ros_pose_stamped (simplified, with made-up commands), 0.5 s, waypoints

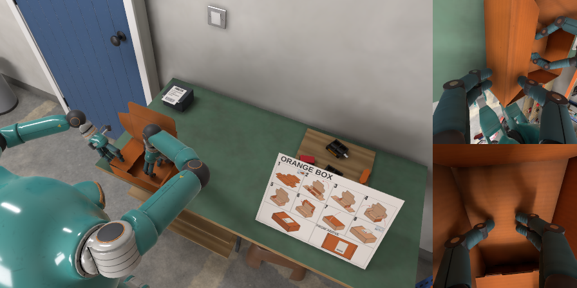R 470 -1 21, -5 8 -100, -100 3 5, 35, tips 0 -26 145, 12 26 146, -12 27 146. L 417 148 62, 1 -59 -80, -1 -80 59, 43, tips 0 30 145, 12 -29 147, -12 -30 147. Base. Camera -98 -562 1161, 56 27 -79, 44 -90 1
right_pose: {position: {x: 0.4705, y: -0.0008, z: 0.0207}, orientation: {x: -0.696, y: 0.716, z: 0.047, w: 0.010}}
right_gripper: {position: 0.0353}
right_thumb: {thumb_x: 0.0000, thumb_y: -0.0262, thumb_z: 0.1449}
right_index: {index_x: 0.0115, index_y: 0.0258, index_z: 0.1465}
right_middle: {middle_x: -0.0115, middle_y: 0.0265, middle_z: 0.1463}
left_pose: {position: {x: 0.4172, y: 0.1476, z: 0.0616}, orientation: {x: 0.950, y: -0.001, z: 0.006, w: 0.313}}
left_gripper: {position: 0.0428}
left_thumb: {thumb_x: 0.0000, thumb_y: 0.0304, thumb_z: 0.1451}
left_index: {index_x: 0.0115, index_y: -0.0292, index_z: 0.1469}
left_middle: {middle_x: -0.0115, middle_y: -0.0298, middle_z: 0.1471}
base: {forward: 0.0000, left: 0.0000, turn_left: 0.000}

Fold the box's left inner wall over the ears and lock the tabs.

right_pose: {position: {x: 0.4698, y: -0.0019, z: 0.0126}, orientation: {x: -0.696, y: 0.716, z: 0.053, w: 0.004}}
right_gripper: {position: 0.0451}
right_thumb: {thumb_x: 0.0000, thumb_y: -0.0362, thumb_z: 0.1472}
right_index: {index_x: 0.0115, index_y: 0.0259, index_z: 0.1464}
right_middle: {middle_x: -0.0115, middle_y: 0.0261, middle_z: 0.1461}
left_pose: {position: {x: 0.4180, y: 0.1384, z: 0.0342}, orientation: {x: 0.999, y: -0.008, z: 0.003, w: 0.044}}
left_gripper: {position: 0.0339}
left_thumb: {thumb_x: 0.0000, thumb_y: 0.0304, thumb_z: 0.1461}
left_index: {index_x: 0.0115, index_y: -0.0231, index_z: 0.1470}
left_middle: {middle_x: -0.0115, middle_y: -0.0184, middle_z: 0.1469}
base: {forward: 0.0002, left: 0.0000, turn_left: 0.000}
